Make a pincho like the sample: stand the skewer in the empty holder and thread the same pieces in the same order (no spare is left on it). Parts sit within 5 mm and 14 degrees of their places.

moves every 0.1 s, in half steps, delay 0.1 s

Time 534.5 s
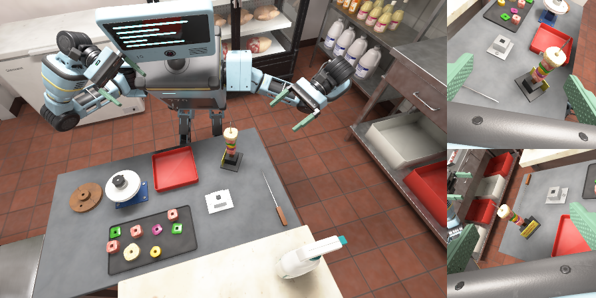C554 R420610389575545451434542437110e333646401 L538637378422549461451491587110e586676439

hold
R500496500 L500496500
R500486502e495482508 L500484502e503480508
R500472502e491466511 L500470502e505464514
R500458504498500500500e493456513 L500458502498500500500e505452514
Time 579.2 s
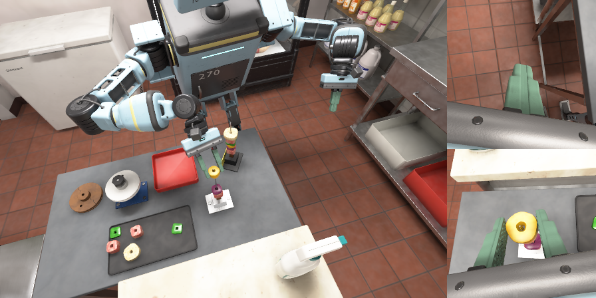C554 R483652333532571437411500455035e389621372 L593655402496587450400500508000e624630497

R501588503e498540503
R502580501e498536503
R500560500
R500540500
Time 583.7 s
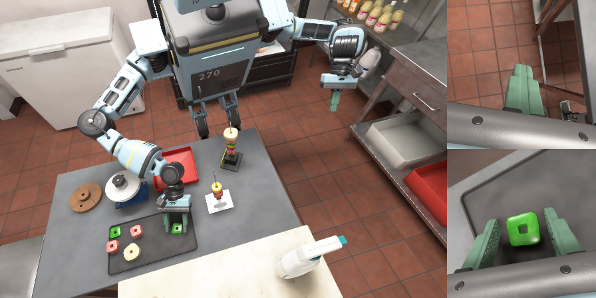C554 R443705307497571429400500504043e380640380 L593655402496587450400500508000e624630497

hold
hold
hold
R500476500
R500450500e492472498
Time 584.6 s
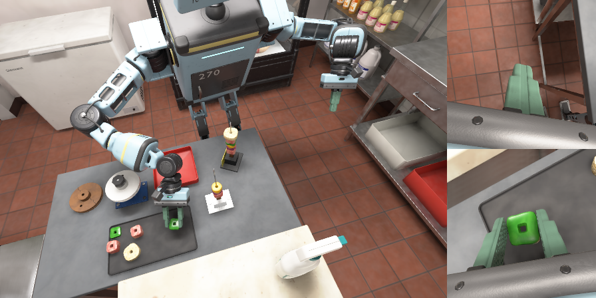C554 R444688309499571429400500502036e377632380 L593655402496587450400500508000e624630497

R535414540500486500500e491466500
R536414541500486500500e495464497
R535414543499486502500
R537414544500486500500
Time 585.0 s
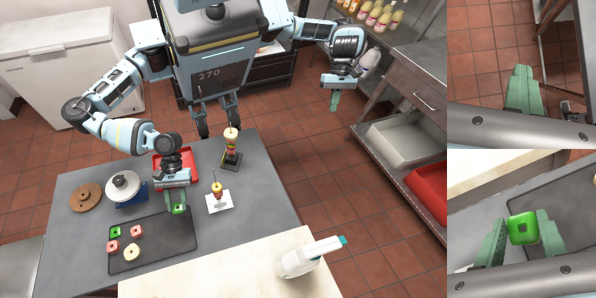C554 R452669317506571430400500492036e376625380 L593656402496587450400500508000e624630497

R538414542500484500500
R536416541502484501500
R536416541502486501500e513462489
R533422539500488500500
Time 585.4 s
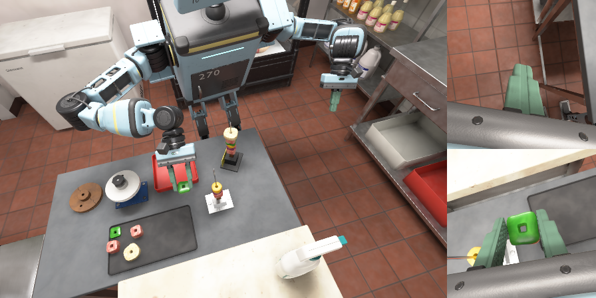C554 R460650327514571431402500481036e378618378 L593655402496587450400500508000e624630497

R528438532500490500500
R519458520500492500500
R508480509
R503494504
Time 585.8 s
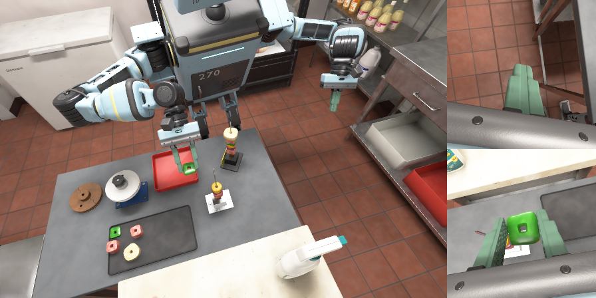C554 R465638333518571432403500474036e380614377 L593655402496587450400500508000e624630497

hold
hold
R521502500
R541504500
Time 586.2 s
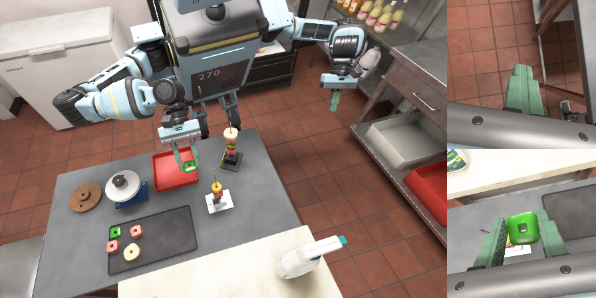C554 R467638333519571432404500474036e381614376 L593655402496587450400500508000e624630497

R560508499
R566508501
R557506500e554494478
R540504502
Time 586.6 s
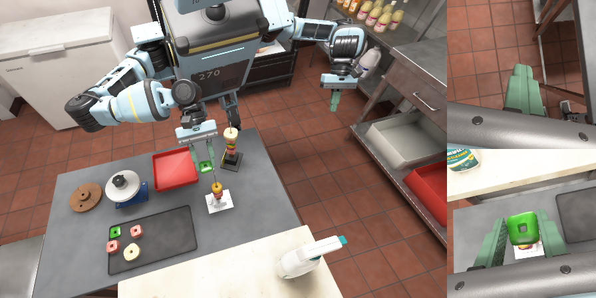C554 R480639333518571432403500474036e394614370 L593655402496587450400500508000e624630497

R521506500498498499500
R506512501
R500514500
R500516500
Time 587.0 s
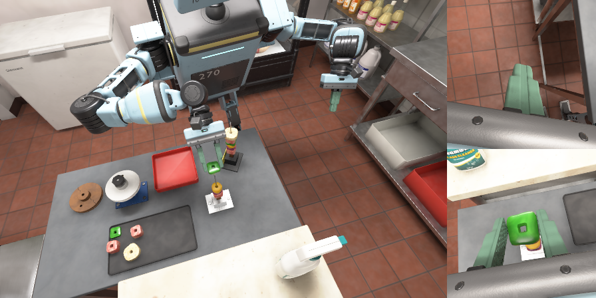C554 R482642333519571432404500473036e396615369 L593655402496587450400500508000e624630497

R500518500
R500522500
R500538500
R500556500
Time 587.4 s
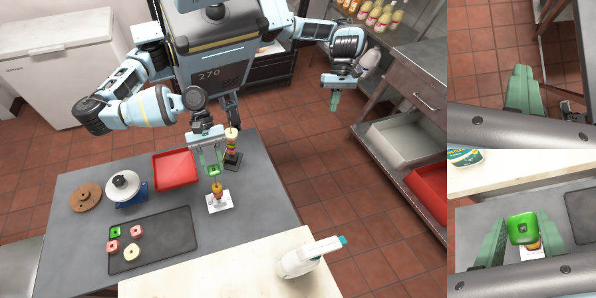C554 R482647333519571432404500473036e396618369 L593655402496587450400500508000e624630497

R498576499
R497586501e498536503
R499576502
R502556501
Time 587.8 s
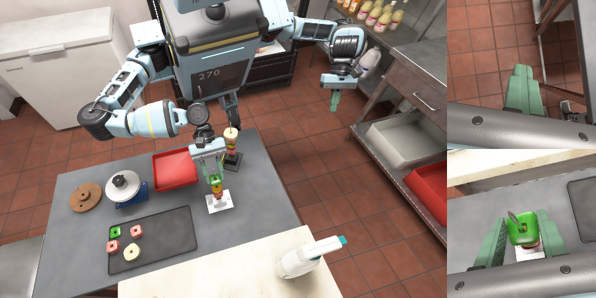C554 R482664333519570432404500473036e395625370 L593656402496587450400500508000e624630497

R500540500
R500526500
R500518500
R500512500
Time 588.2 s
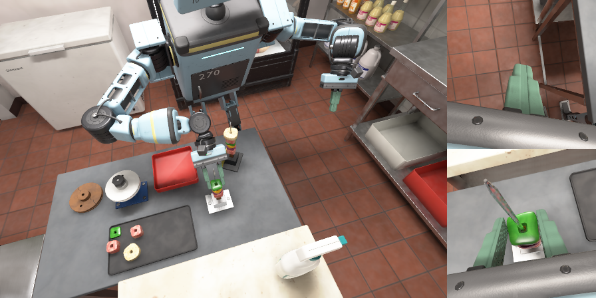C554 R482670333519570431404500473036e395629370 L593655402496587450400500508000e624630497

hold
R499502502
hold
hold
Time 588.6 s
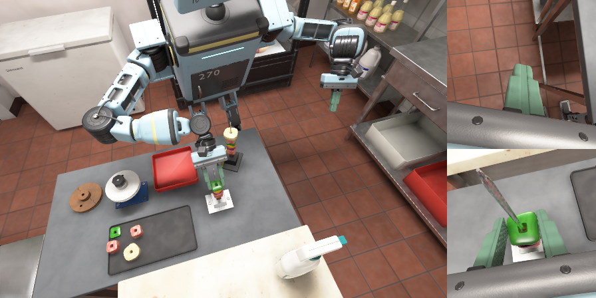C554 R482671333519570432404500473036e395629371 L593655402496587450400500508000e624630497

R500500500501500498520
hold
hold
hold
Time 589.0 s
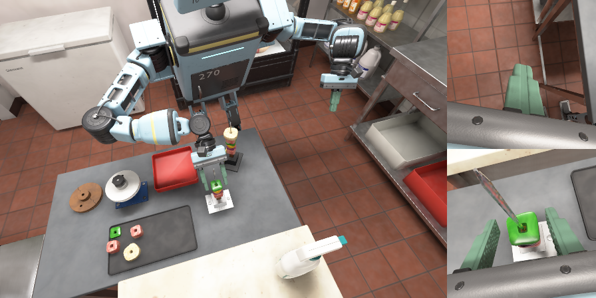C554 R482671333519571432404500473056e395629371 L593655402496587450400500508000e624630497

R501498503
R494488522
R485476542502500501496
R469472547e477480508
R455478539503500502500
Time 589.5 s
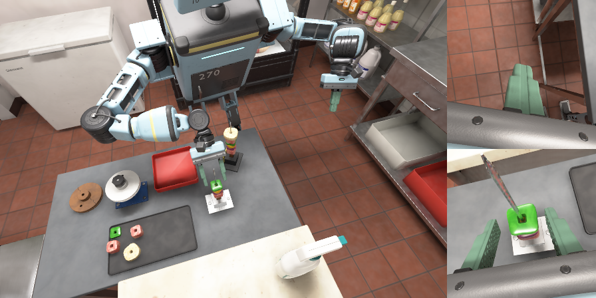C554 R480668339519571432404500473052e392627372 L593655402496587450400500508000e624630497

R437496506505498503500
R423512473508498502500
R414522454511498501500
R411524445511498504500
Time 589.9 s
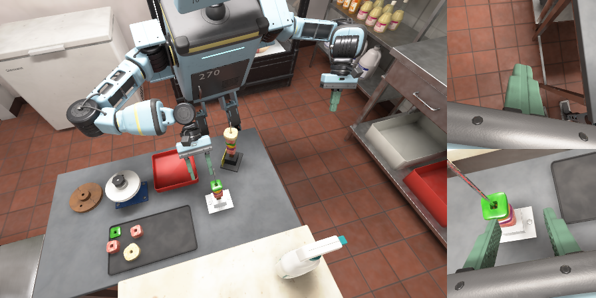C554 R466668339519574436404500472052e376626380 L593655402496587450400500508000e624630497

R410524444511496504500e436486549
R410524444510496503500e444484546
R408526443510498503500
R411526443511498504500
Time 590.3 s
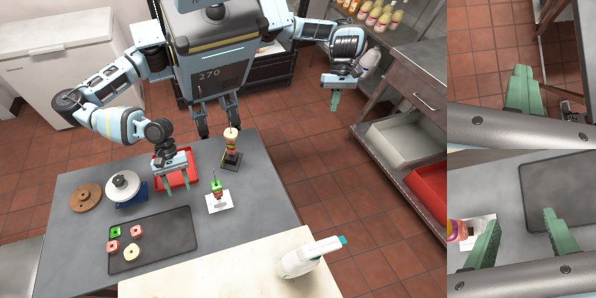C554 R446673327518580443405500470052e364623390 L593655402496587450400500508000e624630497

R410524444511498504500
R410524444510496503500
R410526444510496503500
R411528445510498503500
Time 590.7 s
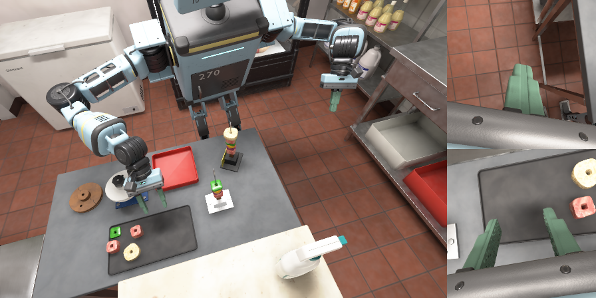C554 R426679315518585450405500467052e360623394 L593655402496587450400500508000e624630497

R420536450510498503500
R434546458508498502500
R459550475503498502500e508504491
R483544490
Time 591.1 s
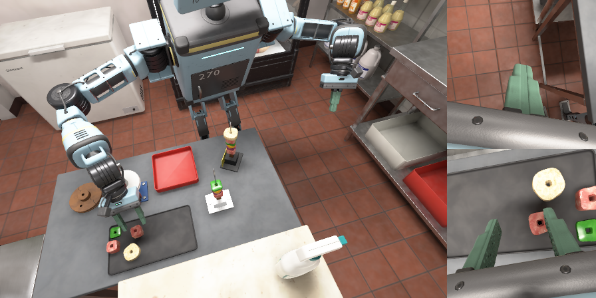C554 R410687305517588456406501466052e361624393 L593655402496587450400500508000e624631497

R497526498
hold
hold
R500500500502500501500
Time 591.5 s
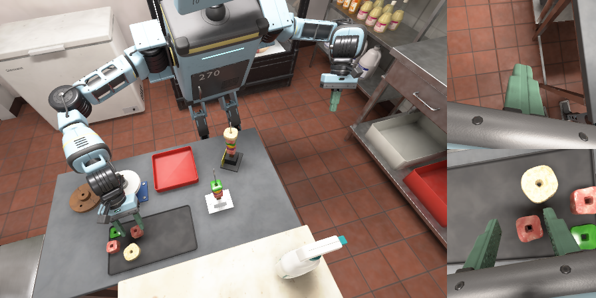C554 R408692304517588456406501466052e361625393 L593655402496587450400500508000e624631497

hold
R500500500
R499502502
R496516503498494499500
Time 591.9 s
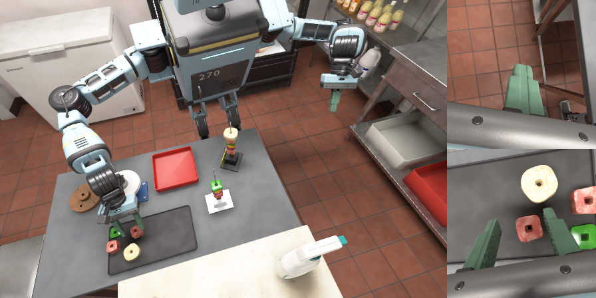C554 R408692304516589457406500466052e362625392 L593655402496587450400500508000e624631497

R494532503498488499500
R494546503499490502500
R499550502
R499542502
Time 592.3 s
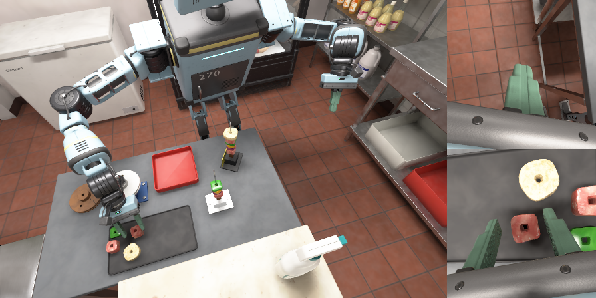C554 R407700305519588457408500460052e362627392 L593655402496587450400500508000e624631497

R499528502
R500514500
hold
hold
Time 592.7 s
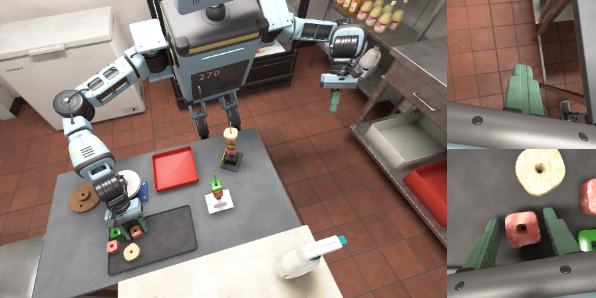C554 R407705305518588457408500460052e363629392 L593655402496587450400500508000e624631497

R500500500500500500481
hold
hold
hold
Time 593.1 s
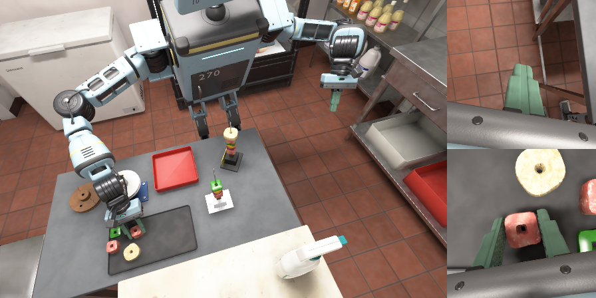C554 R407705305518588457408500460035e363629392 L593655402496587450400500508000e624631497

hold
hold
R500472500
R502444501
R510420503
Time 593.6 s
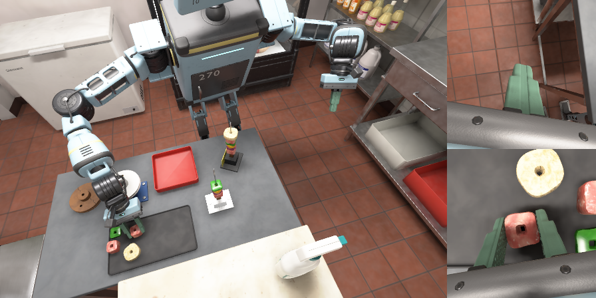C554 R407699305519588457408500460035e362627393 L593655402496587450400500508000e624631497

R521412512
R546416524500502500500
R565430535500504500500
R577438539500506500500
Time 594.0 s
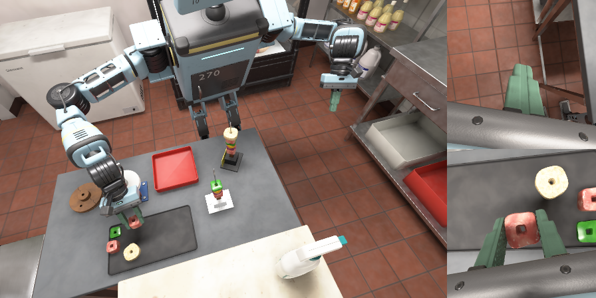C554 R416682310518588456408500461035e360623394 L593655402496587450400500508000e624631497

R579438540e513484485
R579438540502504501500e519480479
R579438540503506499500
R579440540
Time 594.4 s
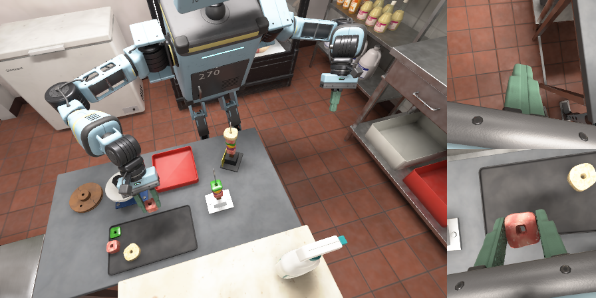C554 R434668318516588456406500466035e364620390 L593655402496587450400500508000e624630497

R579438540500504500500
R579436540500504500500
R578438541500504500500
R578440541500504500500e551468462
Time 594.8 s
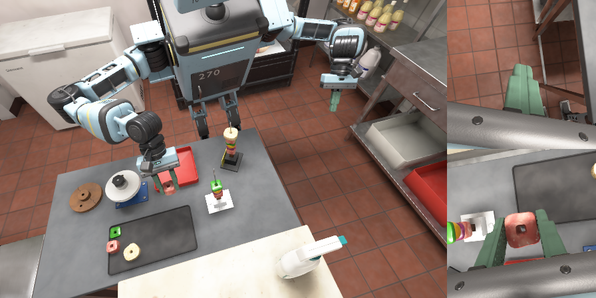C554 R451655327515588456405500468035e373616382 L593655402496587450400500508000e624630497

R577440539500506500500e558464462
R575438538500506500500
R572442536500504500500
R559454529
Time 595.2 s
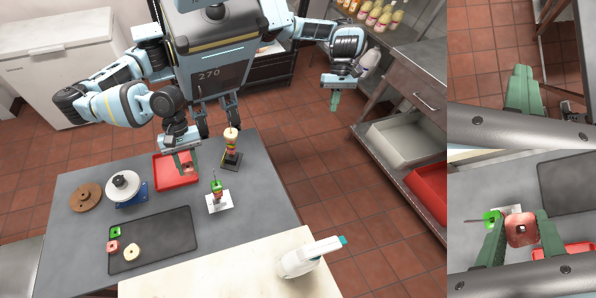C554 R467642336513588455404500472035e386609374 L593655402496587450400500508000e624630497

R541468521500502500500
R519484511
hold
hold
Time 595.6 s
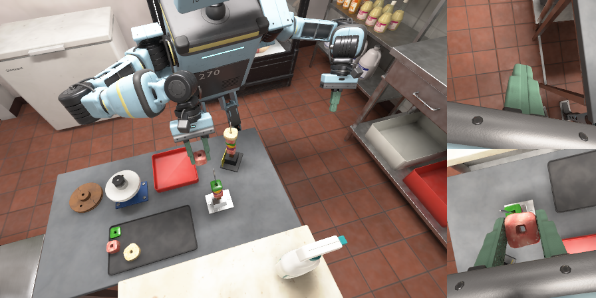C554 R473637338513588455404500473035e392607372 L593655402496587450400500508000e624630497

hold
hold
R522506489
R541510480502500501500
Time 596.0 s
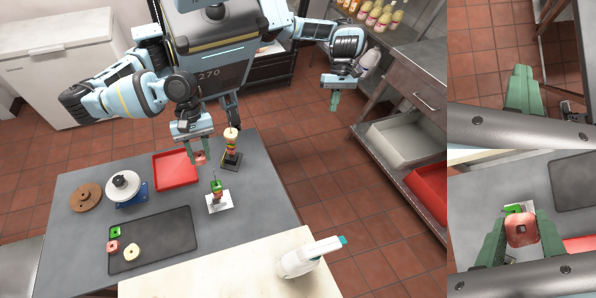C554 R475638338513588455404500473035e393607371 L593655402496587450400500508000e624630497

R546512475
R540508479
R522510489
R505512498
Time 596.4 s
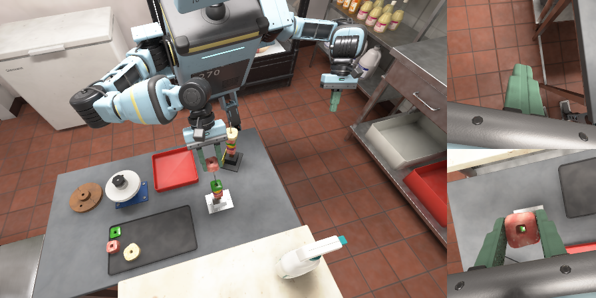C554 R483640333512589455404500473035e401607368 L593655402496587450400500508000e624630497

R498514499
R498514499
R500518500
R502524501
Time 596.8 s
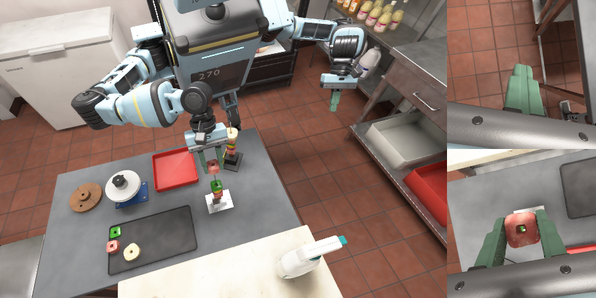C554 R482643333512589455404500473035e401609368 L593655402496587450400500508000e624630497

R502538501
R499554502e496518500
R499574502e493526501
R500584500
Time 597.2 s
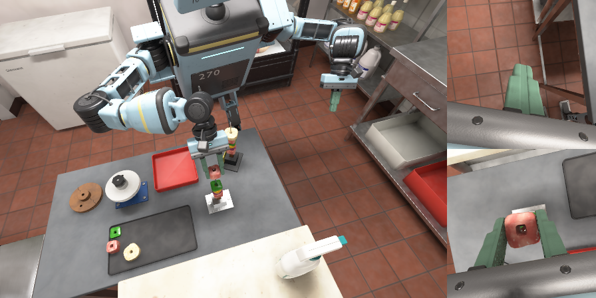C554 R483655333512589455404500473035e400614368 L593655402496587450400500508000e624630497

R500570500
R499548502
R499526502
R500518500
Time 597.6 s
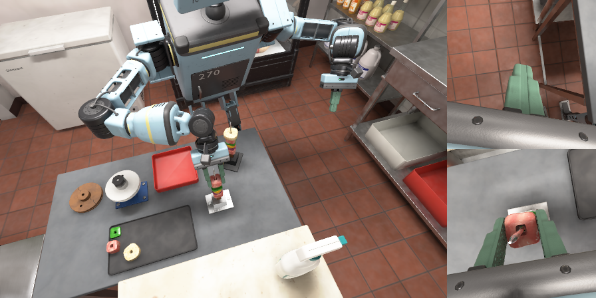C554 R482667334512588455404500473035e399619368 L593655402496587450400500508000e624630497

R500512500
R500508500
R500504500
hold
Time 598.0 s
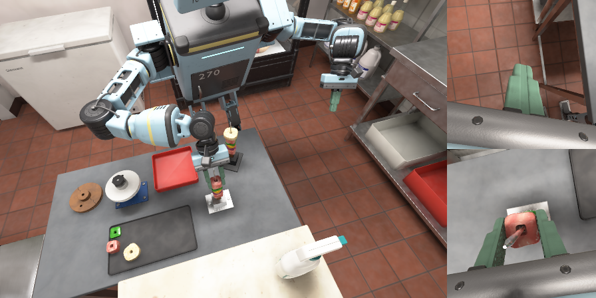C554 R483669333512588455404500473035e399620368 L593655402496587450400500508000e624630497

hold
R500500500500502500519
hold
hold
hold
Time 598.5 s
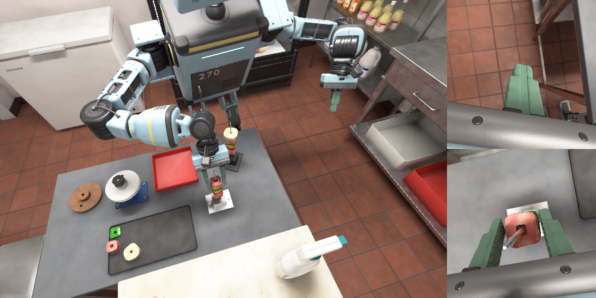C554 R483669333512588455403500474054e400620368 L593655402496587450400500508000e624630497

R500498504
R494484519
R486468533500498500514
R471458539
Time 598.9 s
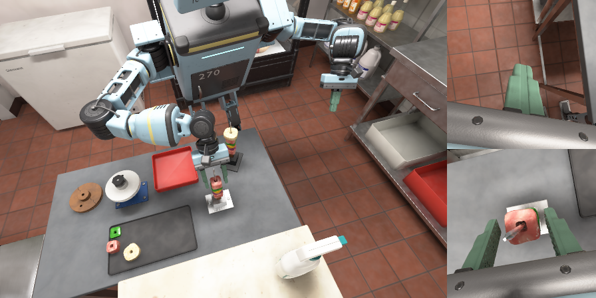C554 R482666336512588455404500474054e398619369 L593656402496587450400500508000e624630497

R453458531500498500500
R432468503500496500500e431482528
R417478476500494500500e418484539
R407486461502492501500
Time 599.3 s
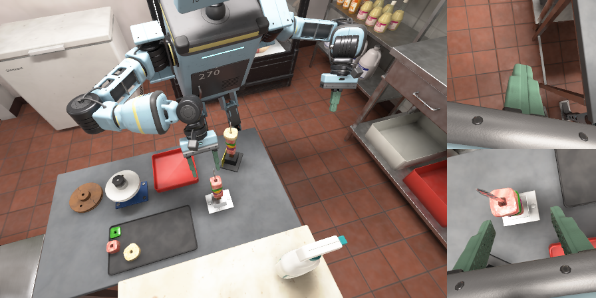C554 R470659340513588455404500471068e384616375 L593656402496587450400500508000e624630497

R406488459500492500500
R407496457500494500500
R408498451500494500500
R413508446500492500500
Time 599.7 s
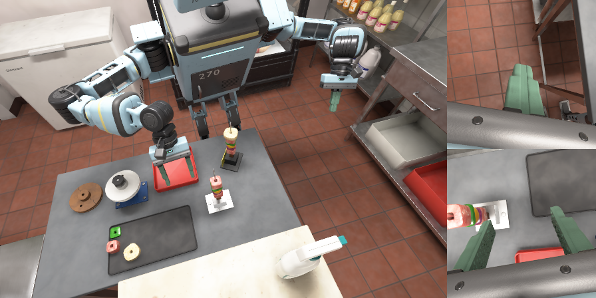C554 R449656331516588456406500466068e369616385 L593655402496587450400500508000e624630497

R418518442500492500500
R422530440500494500500
R428540436500494500500
R436548434500494500500
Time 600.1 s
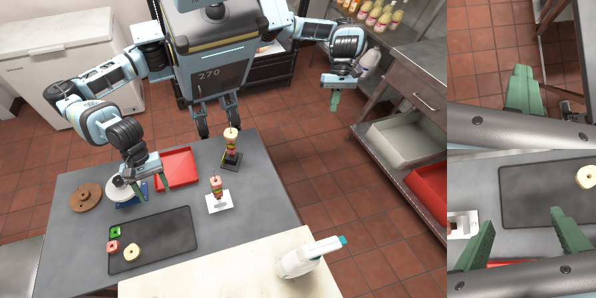C554 R431661318518589457408500461068e362619391 L593655402496587450400500508000e624630497

R442554435500494500500
R445558435498494499500e507508492
R446560433498494499500
R448558434498494499500
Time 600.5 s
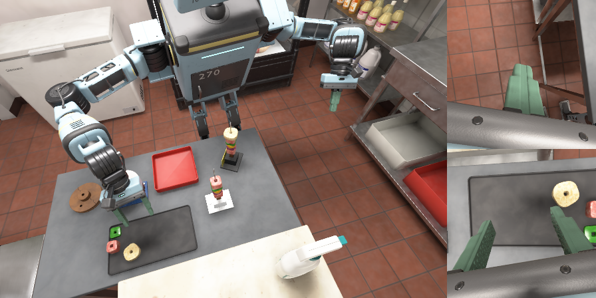C554 R418673304521588458410501457068e364621389 L593656402496587450400500508000e624631497

R449560435500494500500
R456568443499494502500
R465574453
R479564472500498500500
